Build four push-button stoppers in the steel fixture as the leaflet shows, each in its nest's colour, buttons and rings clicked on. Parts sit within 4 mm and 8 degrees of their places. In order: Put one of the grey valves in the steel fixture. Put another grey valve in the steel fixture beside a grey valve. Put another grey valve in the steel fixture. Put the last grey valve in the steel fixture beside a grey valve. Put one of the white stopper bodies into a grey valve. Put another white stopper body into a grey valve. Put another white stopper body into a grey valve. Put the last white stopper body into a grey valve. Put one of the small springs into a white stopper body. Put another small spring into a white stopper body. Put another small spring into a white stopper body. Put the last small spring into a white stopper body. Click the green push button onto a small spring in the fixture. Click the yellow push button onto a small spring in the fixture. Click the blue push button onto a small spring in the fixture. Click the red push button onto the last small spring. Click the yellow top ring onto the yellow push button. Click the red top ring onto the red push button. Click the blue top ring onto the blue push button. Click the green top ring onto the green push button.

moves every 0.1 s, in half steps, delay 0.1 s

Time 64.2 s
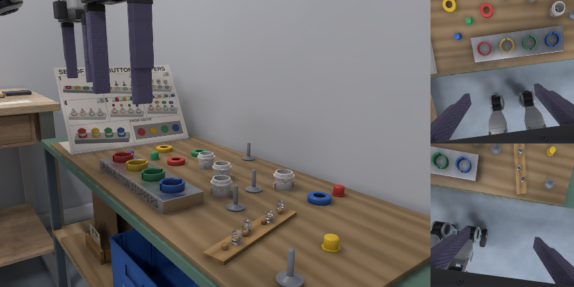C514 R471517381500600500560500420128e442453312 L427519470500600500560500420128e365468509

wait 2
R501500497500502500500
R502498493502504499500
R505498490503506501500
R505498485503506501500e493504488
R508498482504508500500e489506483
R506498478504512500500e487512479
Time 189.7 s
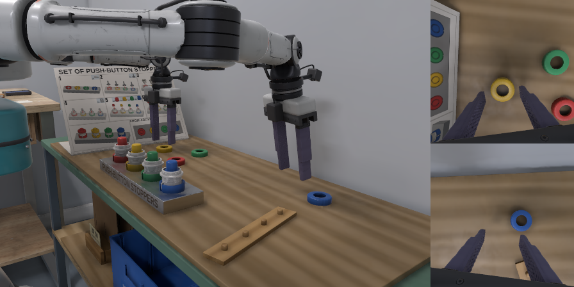C514 R551569449515599508542501409069e502497380 L461575549500600500574500433069e387502537

R543532483
R521522494499500498500
hold
hold
R500500500
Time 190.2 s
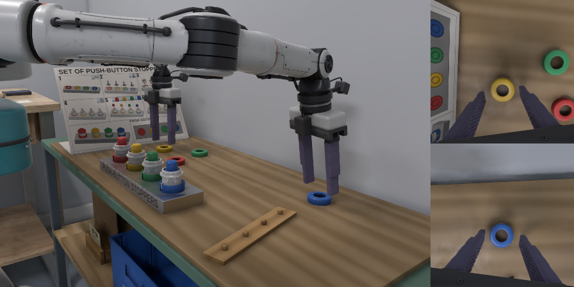C514 R562575445514599507542500409069e502500385 L461575549500600500574500433069e387502537

L500502500
L502514499
L503528501
L501530502
L500524500500500500470
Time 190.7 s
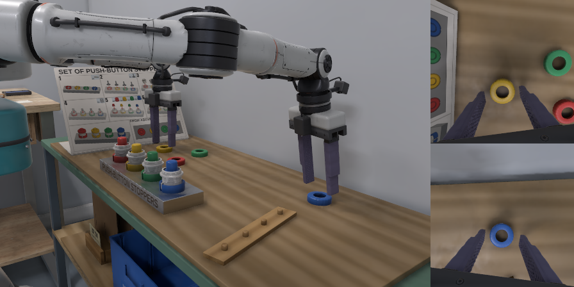C514 R562575445515599507542500409069e502500385 L462580549500600500574500433069e388505537

L500514500
L500508500
hold
L500502500
R500500500
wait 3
L500480494
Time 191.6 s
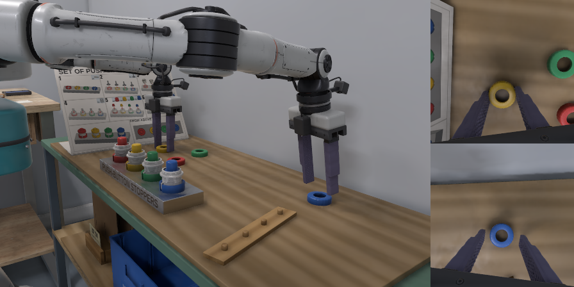C514 R562575445515599507542500409069e502500385 L462582549500600500574500433052e388505536

L498456484
L496444458
L492446430
L490448414
L489450407
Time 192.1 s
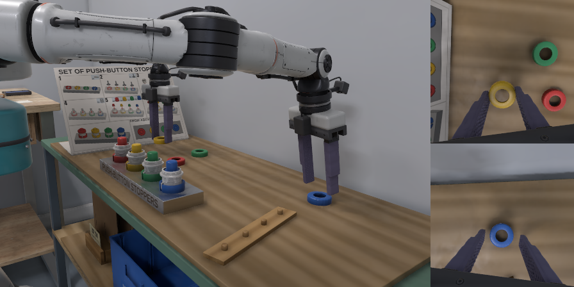C514 R562575445515599507542500409069e502500385 L461571540500600501574500433052e385501539

L489450407e502474499
L489450407e509470496
L490450405
L490452405
L490450405
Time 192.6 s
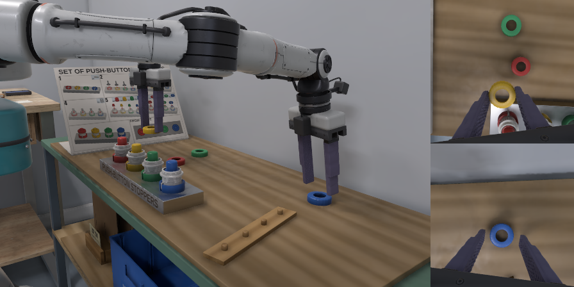C514 R562575445515599506542500409069e502500385 L458558514500600501574500433052e386493539

L489454406
L490466403
L490484403
L492524419
L495556444
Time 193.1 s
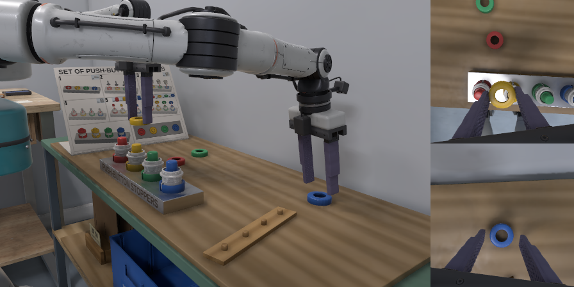C514 R562575445515599507542500409069e502500385 L455547488500600501574501433052e395488532

L496562469
L500548489
L499526498
hold
hold
